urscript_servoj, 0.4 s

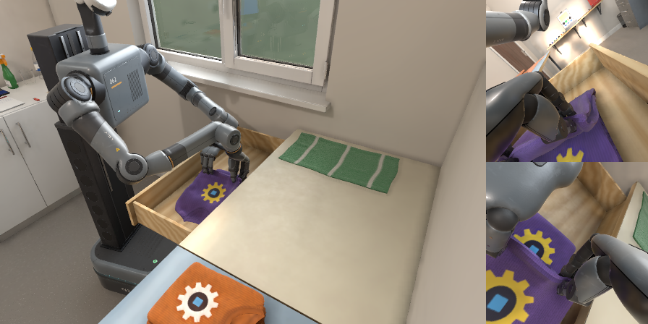R joints 39 17 -51 88 43 -78 -19, 533 27 114, 0 -33 -95, 23 92 -32, 2, tips 16 32 124, 24 49 124, 6 52 125, -13 48 121. L joints 14 44 -37 113 92 -65 -66, 397 46 114, -6 -31 -95, 20 93 -32, 1, tips 15 -33 123, 24 -50 125, 6 -51 125, -13 -48 121. Torso joints 603. Base. Camera 874 -951 911, -25 78 -57, 96 29 -2
servoj([0.6820, 0.2964, -0.8883, 1.5388, 0.7448, -1.3697, -0.3286]) # right
rq_move(250) # right
set_thumb([0.016, 0.032, 0.124]) # right
set_index([0.024, 0.049, 0.124]) # right
set_middle([0.006, 0.052, 0.125]) # right
set_ring([-0.013, 0.048, 0.121]) # right
servoj([0.2463, 0.7632, -0.6437, 1.9675, 1.6066, -1.1305, -1.1502]) # left
rq_move(253) # left
set_thumb([0.015, -0.033, 0.123]) # left
set_index([0.024, -0.050, 0.125]) # left
set_middle([0.006, -0.051, 0.125]) # left
set_ring([-0.013, -0.048, 0.121]) # left
set_torso([0.603])
set_base([0.000, 0.000, 0.0000])

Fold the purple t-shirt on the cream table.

servoj([0.7704, 0.2093, -0.9792, 1.3751, 0.7349, -1.3250, -0.2914]) # right
rq_move(254) # right
set_thumb([0.022, 0.074, 0.103]) # right
set_index([0.022, 0.025, 0.112]) # right
set_middle([0.006, 0.038, 0.118]) # right
servoj([0.2128, 0.7662, -0.5869, 1.8627, 1.7227, -1.1688, -1.3098]) # left
rq_move(255) # left
set_thumb([0.022, -0.073, 0.103]) # left
set_index([0.021, -0.025, 0.112]) # left
set_middle([0.006, -0.039, 0.118]) # left
set_ring([-0.012, -0.049, 0.121]) # left
set_base([0.000, 0.000, 0.0001])
